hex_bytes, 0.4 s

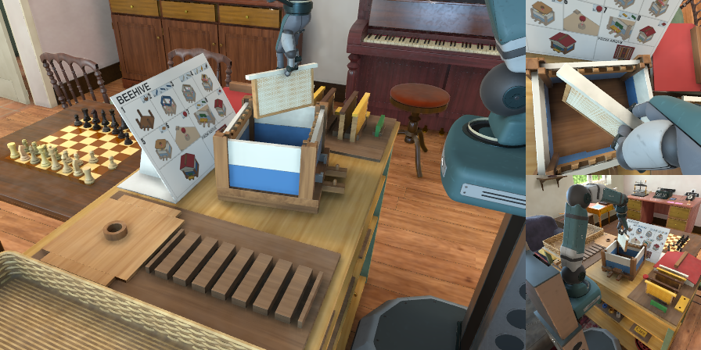R 80 300 918, 27 79 -54, -34 61 72, 0, tips 21 77 98, 23 118 118, 5 40 64. Base. Camera 611, 0 53 85, 100 0 0

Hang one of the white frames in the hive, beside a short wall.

9D374988D801A34AF4FFF800800800800800800800800800800800800
